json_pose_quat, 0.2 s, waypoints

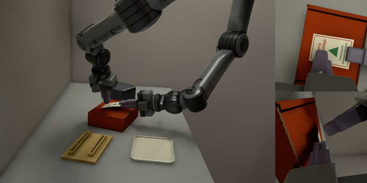R 435 12 81, 98 -1 -21, 21 0 98, 0. L 496 29 94, -1 -42 -91, -100 2 1, 0. Base. Camera 71 1015 475, 28 -91 -30, -95 -31 6
{"right": {"position": [0.435, 0.012, 0.081], "rotation": [0.450, 0.551, 0.547, 0.441], "gripper": 0.000}, "left": {"position": [0.496, 0.029, 0.094], "rotation": [0.155, 0.685, -0.696, 0.149], "gripper": 0.000}, "base": [0.000, 0.000, 0.000]}

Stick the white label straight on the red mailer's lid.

{"right": {"position": [0.434, 0.013, 0.079], "rotation": [0.452, 0.554, 0.545, 0.438]}, "left": {"position": [0.497, 0.004, 0.070], "rotation": [0.156, 0.682, -0.698, 0.152]}}
